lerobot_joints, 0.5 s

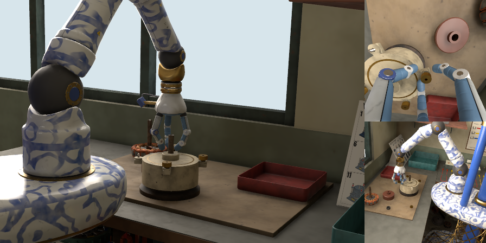R joints -19 32 4 106 -3 43 22, 479 170 121, 0 0 -100, 100 4 0, 37, tips 0 -26 146, 22 13 146, -27 4 146. Torso joints 557. Base. Camera -406 -1039 473, 60 78 -19, 80 -60 3
{"j1.pos": -19.3, "j2.pos": 31.6, "j3.pos": 3.7, "j4.pos": 105.9, "j5.pos": -3.1, "j6.pos": 42.7, "j7.pos": 22.3, "grip.pos": 26, "thumb_x.pos": 0.0, "thumb_y.pos": -26.2, "thumb_z.pos": 146.2, "index_x.pos": 21.9, "index_y.pos": 12.8, "index_z.pos": 146.2, "middle_x.pos": -27.0, "middle_y.pos": 3.8, "middle_z.pos": 146.1, "t1.pos": 557.4, "forward.pos": 0.0, "left.pos": 0.0, "turn_left.pos": 0.0}

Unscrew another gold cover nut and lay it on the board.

{"j1.pos": -23.4, "j2.pos": 31.7, "j3.pos": 4.0, "j4.pos": 105.7, "j5.pos": -3.2, "j6.pos": 42.6, "j7.pos": 26.5, "grip.pos": 28, "thumb_x.pos": 0.0, "thumb_y.pos": -25.5, "thumb_z.pos": 146.2, "index_x.pos": 22.0, "index_y.pos": 13.5, "index_z.pos": 146.1, "middle_x.pos": -25.6, "middle_y.pos": 16.9, "middle_z.pos": 147.6, "t1.pos": 557.5, "forward.pos": 0.3, "left.pos": 0.1, "turn_left.pos": 0.0}
